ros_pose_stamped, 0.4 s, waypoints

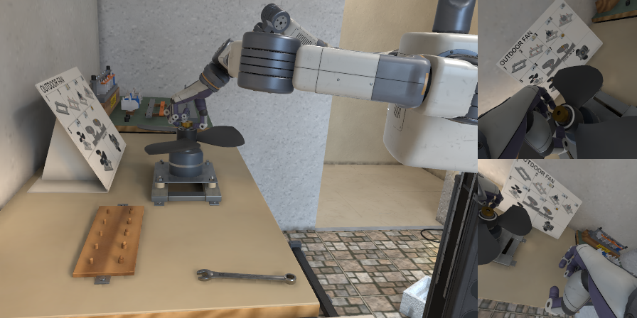R 545 -316 256, 0 0 -100, 100 6 0, 24, tips 16 20 106, 16 73 108, 6 44 74, -10 40 66, -22 39 60. L 632 -52 154, 4 0 -100, -100 0 -4, 21, tips 17 -22 106, 17 -72 108, 6 -44 74, -10 -40 66, -21 -39 59. Base. Camera 358 953 414, 12 -94 -31, -99 -15 6
right_pose: {position: {x: 0.5448, y: -0.3161, z: 0.2556}, orientation: {x: -0.687, y: -0.727, z: -0.001, w: 0.001}}
right_gripper: {position: 0.0236}
right_thumb: {thumb_x: 0.0165, thumb_y: 0.0200, thumb_z: 0.1061}
right_index: {index_x: 0.0165, index_y: 0.0734, index_z: 0.1080}
right_middle: {middle_x: 0.0063, middle_y: 0.0438, middle_z: 0.0739}
right_ring: {ring_x: -0.0102, ring_y: 0.0400, ring_z: 0.0662}
right_little: {little_x: -0.0216, little_y: 0.0391, little_z: 0.0596}
left_pose: {position: {x: 0.6324, y: -0.0521, z: 0.1543}, orientation: {x: -0.707, y: 0.707, z: -0.014, w: 0.015}}
left_gripper: {position: 0.0209}
left_thumb: {thumb_x: 0.0168, thumb_y: -0.0220, thumb_z: 0.1064}
left_index: {index_x: 0.0171, index_y: -0.0719, index_z: 0.1077}
left_middle: {middle_x: 0.0065, middle_y: -0.0439, middle_z: 0.0741}
left_ring: {ring_x: -0.0096, ring_y: -0.0402, ring_z: 0.0661}
left_little: {little_x: -0.0213, little_y: -0.0388, little_z: 0.0592}
base: {forward: 0.0000, left: 0.0000, turn_left: 0.000}

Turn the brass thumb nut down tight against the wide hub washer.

right_pose: {position: {x: 0.5449, y: -0.3154, z: 0.2555}, orientation: {x: -0.687, y: -0.727, z: -0.001, w: 0.001}}
right_thumb: {thumb_x: 0.0164, thumb_y: 0.0201, thumb_z: 0.1061}
right_index: {index_x: 0.0164, index_y: 0.0739, index_z: 0.1080}
right_middle: {middle_x: 0.0063, middle_y: 0.0436, middle_z: 0.0736}
right_ring: {ring_x: -0.0104, ring_y: 0.0402, ring_z: 0.0656}
right_little: {little_x: -0.0210, little_y: 0.0390, little_z: 0.0587}
left_pose: {position: {x: 0.6195, y: -0.0549, z: 0.1538}, orientation: {x: -0.707, y: 0.707, z: -0.010, w: 0.014}}
left_gripper: {position: 0.0212}
left_thumb: {thumb_x: 0.0168, thumb_y: -0.0219, thumb_z: 0.1064}
left_index: {index_x: 0.0172, index_y: -0.0706, index_z: 0.1073}
left_middle: {middle_x: 0.0065, middle_y: -0.0437, middle_z: 0.0734}
left_ring: {ring_x: -0.0096, ring_y: -0.0393, ring_z: 0.0654}
left_little: {little_x: -0.0216, little_y: -0.0391, little_z: 0.0584}
base: {forward: 0.0002, left: -0.0006, turn_left: -0.001}
